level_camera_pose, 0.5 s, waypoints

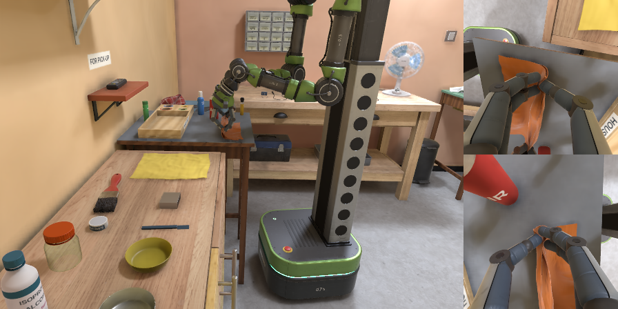R -26 388 1456, 3 96 28, 100 -3 -1, 0, tips 0 -6 144, 12 5 147, -12 12 144. L -26 391 1250, 3 100 1, -100 3 -6, 0, tips 0 6 142, 12 -9 145, -12 -7 145. Base. Camera 1280, 1 38 93, 100 -2 0
R494597614503596528600497499000t500500500i500500500m500500500 L493598563503600501400503494000t500500500i500500500m500500500 B500500500

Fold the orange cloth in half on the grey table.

R474603614503596527600498499000t500512494i500486493m500497499 L474603562503600501400503494000t500491496i500508497m500507497
